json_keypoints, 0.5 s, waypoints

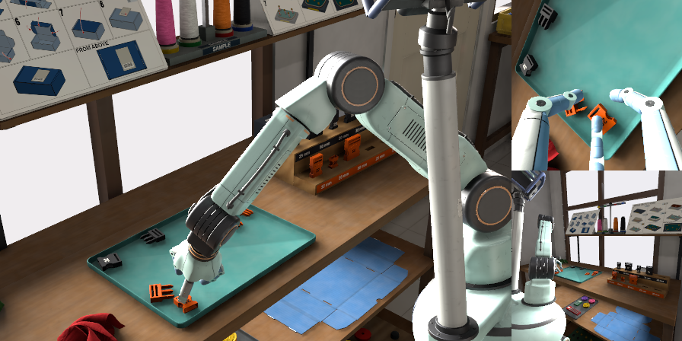R 367 418 45, 49 -16 -86, -87 -3 -50, 47, tips 0 -31 147, 27 15 146, -27 16 147. Base. Camera -492 1137 879, 61 -65 -46, -73 -68 -1
{"arm": {"points": [308.3, 437.0, 147.4, 396.3, 418.5, 61.3, 338.5, 416.8, 28.3], "thumb": [0.0, -31.3, 146.5], "index": [26.9, 15.3, 146.3], "middle": [-27.1, 16.3, 146.9]}, "base": [0.0, 0.0, 0.000]}

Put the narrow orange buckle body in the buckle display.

{"arm": {"points": [289.5, 448.0, 147.6, 379.8, 442.6, 62.1, 323.1, 445.2, 27.8], "thumb": [0.0, -31.4, 146.5], "index": [26.8, 15.1, 146.4], "middle": [-27.6, 16.3, 146.2]}, "base": [0.1, 0.1, 0.000]}
